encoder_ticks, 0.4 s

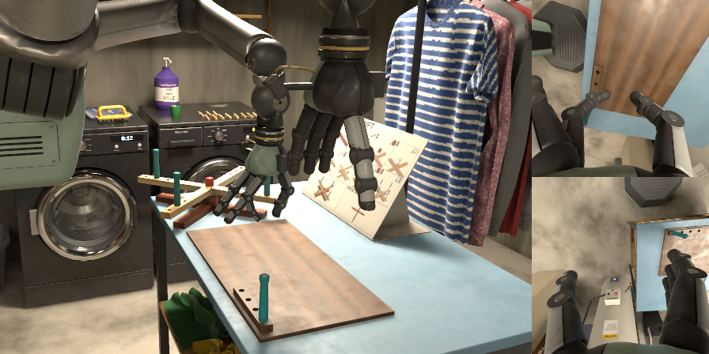R joints -14 133 24 125 -67 36 57, 415 -337 379, 0 0 -100, 0 100 0, 126, tips 0 -75 145, 23 74 147, 0 74 147, -23 74 147. L joints 103 20 -111 103 -72 8 4, 493 72 180, 0 1 -100, 98 19 0, 28, tips 0 23 145, 23 -103 129, 0 -22 147, -23 -103 129. Torso joints 799. Base. Camera 82 -922 580, 36 89 -29, 93 -37 2
1891,3564,2326,3468,1288,2458,2701,126,0,-75,145,23,74,147,0,74,147,-23,74,147,3218,2272,784,3222,1231,2138,2089,28,0,23,145,23,-103,129,0,-22,147,-23,-103,129,799,0,0,2048

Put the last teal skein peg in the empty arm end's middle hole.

1890,3564,2326,3469,1289,2458,2702,126,0,-75,145,23,74,147,0,74,147,-23,74,147,3217,2120,782,3199,1269,2146,2255,28,0,24,145,23,-103,129,0,-22,147,-23,-103,129,799,0,0,2048
